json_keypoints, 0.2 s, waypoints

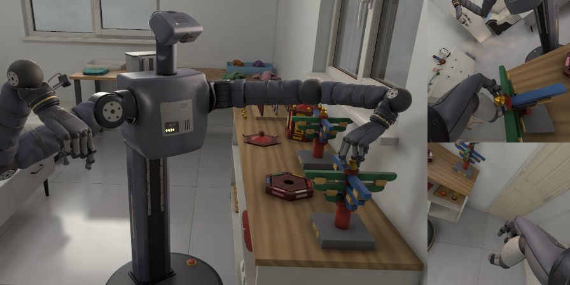R 341 -402 332, 1 -1 -100, 82 57 0, 29, tips 15 16 125, 15 77 126, 7 43 74, -10 40 66, -22 39 59. L 590 327 251, 1 0 -100, 34 94 0, 22, tips 16 -29 124, 24 -66 125, 6 -66 125, -10 -43 56, -22 -42 50. Base. Camera 1184 -626 694, -76 55 -35, 58 81 3
{"right": {"points": [340.0, -400.9, 451.9, 320.5, -415.6, 331.9, 361.0, -387.6, 332.0], "thumb": [15.1, 15.9, 124.5], "index": [14.6, 77.1, 125.8], "middle": [6.6, 43.1, 73.8], "ring": [-10.0, 39.8, 65.6], "little": [-21.7, 39.1, 59.3]}, "left": {"points": [589.5, 327.5, 371.4, 597.6, 346.8, 251.4, 583.4, 307.7, 251.4], "thumb": [16.2, -29.1, 124.1], "index": [23.8, -65.7, 125.4], "middle": [5.8, -65.7, 125.2], "ring": [-9.9, -43.1, 56.1], "little": [-21.9, -42.1, 50.4]}, "base": [0.0, 0.0, 0.000]}

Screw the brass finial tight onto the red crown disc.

{"right": {"points": [340.1, -400.7, 452.0, 320.5, -415.3, 332.0, 361.0, -387.3, 332.0], "thumb": [14.9, 16.1, 124.5], "middle": [6.6, 43.1, 73.9], "ring": [-10.0, 39.8, 65.7], "little": [-21.3, 39.6, 58.6]}, "left": {"points": [590.9, 326.8, 372.3, 596.4, 338.3, 252.2, 585.4, 314.1, 252.3], "thumb": [13.2, -45.8, 119.1], "index": [22.3, -57.0, 123.2], "middle": [5.7, -57.2, 122.1], "ring": [-10.0, -43.3, 56.1], "little": [-21.5, -42.1, 50.3]}}
